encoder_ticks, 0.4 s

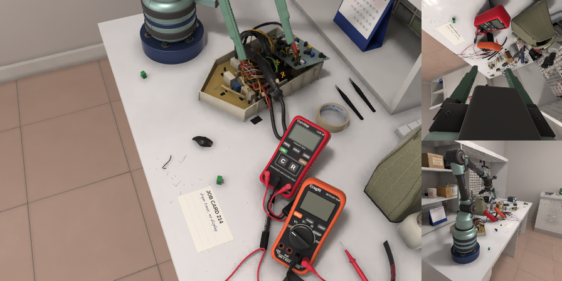R joints -51 -22 131 25 -149, 268 331 307, 45 56 -69, -44 82 37, 65. Camera 722 445 683, -54 -25 -81, -41 91 0
1468,1795,3539,2334,351,65

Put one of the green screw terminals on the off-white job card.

1551,1692,3601,2538,338,50
